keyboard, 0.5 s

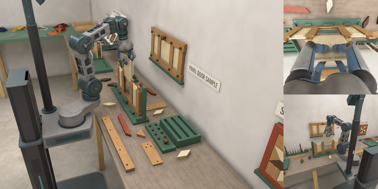R -86 563 1458, 13 98 12, 39 -16 91, 20, tips 0 -19 155, 20 0 156, 0 20 156, -20 0 156. Base. Camera 888, 1 49 87, 100 -2 0

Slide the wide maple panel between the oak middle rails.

> f78 j1 x15 index 0 0 -1 middle 0 0 -1
